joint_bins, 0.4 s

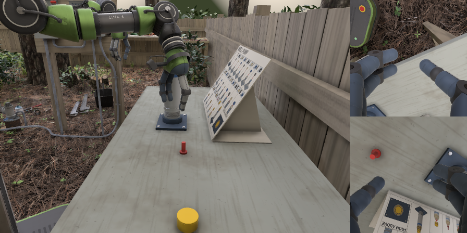R joints 14 -3 96 -36 -87 -101, 433 -366 139, 0 5 -100, 5 100 5, 65, tips 0 -42 146, 12 40 147, -12 40 147. L joints -4 -1 103 -16 -65 -154, 521 221 192, 0 0 -100, 94 34 0, 29, tips 0 24 145, 12 -23 147, -12 -23 146. Torso joints 816. Base. Camera 34 -935 365, 54 76 -37, 82 -57 1

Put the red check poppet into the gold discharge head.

161 134 95 133 171 114 131 128 128 128 128 128 128 128 128 128 128 128 128 128 128 128 59 128 128 128 128 128 128 128 128 128 128 128 128 128
